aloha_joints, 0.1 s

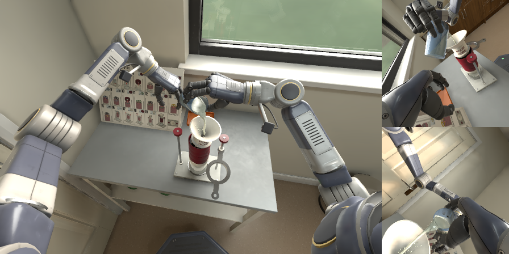R joints 55 49 -63 103 113 -58 -62, 466 -50 339, 28 69 -66, 3 68 73, 47, tips 16 14 124, 24 75 125, 6 77 126, -10 43 56, -22 42 51. L joints 12 78 -61 46 97 -92 -72, 570 28 243, 0 0 -100, 26 97 0, 44, tips 15 -18 124, 24 -77 125, 6 -76 125, -10 -40 66, -21 -39 59. Torso joints 608. Base. Head -5 52. Camera 110 -7 683, 62 -5 -79, -9 -100 0
[0.208, 1.370, -1.058, 0.809, 1.688, -1.602, -1.261, 0.46, 0.015, -0.018, 0.124, 0.024, -0.077, 0.125, 0.006, -0.076, 0.125, -0.010, -0.040, 0.066, -0.021, -0.039, 0.059, 0.967, 0.849, -1.098, 1.790, 1.964, -1.020, -1.085, 0.49, 0.016, 0.014, 0.124, 0.024, 0.075, 0.125, 0.006, 0.077, 0.126, -0.010, 0.043, 0.056, -0.022, 0.042, 0.051, 0.608, 0.000, 0.000, 0.000, -0.089, 0.900]

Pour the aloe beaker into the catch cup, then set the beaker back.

[0.209, 1.368, -1.059, 0.810, 1.687, -1.601, -1.262, 0.45, 0.014, -0.018, 0.124, 0.024, -0.077, 0.125, 0.006, -0.077, 0.125, -0.010, -0.040, 0.066, -0.022, -0.040, 0.059, 0.992, 0.775, -1.098, 1.805, 1.977, -1.022, -1.232, 0.33, 0.015, 0.038, 0.119, 0.023, 0.070, 0.124, 0.005, 0.061, 0.121, -0.011, 0.044, 0.055, -0.022, 0.042, 0.051, 0.609, 0.000, 0.000, 0.000, -0.089, 0.900]
